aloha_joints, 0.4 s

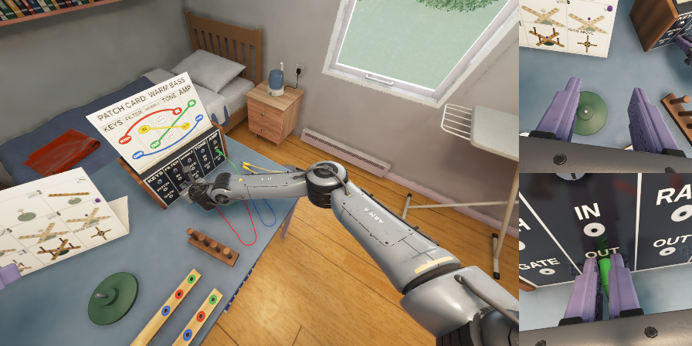R joints 72 15 -96 71 -18 -36 -80, 711 34 56, 77 29 -57, 35 -94 0, 13. L joints 137 77 -103 133 -81 0 -39, 459 328 355, 64 -8 -77, -12 -99 1, 50. Torso joints 684. Base. Camera 224 -36 688, 51 -29 -81, -49 -87 0
[2.395, 1.336, -1.802, 2.322, -1.408, -0.004, -0.681, 0.53, 1.261, 0.257, -1.681, 1.244, -0.320, -0.626, -1.396, 0.14, 0.684, 0.000, 0.000, 0.000]

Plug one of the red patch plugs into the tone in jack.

[2.394, 1.336, -1.802, 2.322, -1.408, -0.004, -0.680, 0.53, 1.263, 0.268, -1.680, 1.267, -0.319, -0.639, -1.393, 0.22, 0.684, 0.000, 0.000, 0.000]
